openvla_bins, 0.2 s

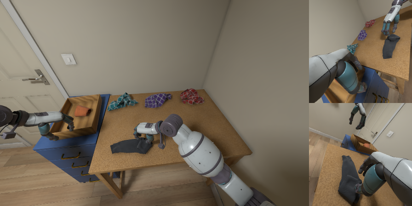R -69 216 699, -17 68 71, -88 -43 20, 40, tips 21 28 153, 30 88 154, 6 88 154. L -477 154 604, 0 75 66, -56 54 -62, 50, tips 22 -23 153, 30 -93 155, 6 -93 155. Base. Head -6 41. Camera 1506, 0 -75 -66

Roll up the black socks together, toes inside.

129 127 128 128 127 129 126 128 123 128 128 134 128 128 133 128 128 128 128 128 128 128 107 128 128 128 128 128 128 128 128 128 128 128 128 128 128
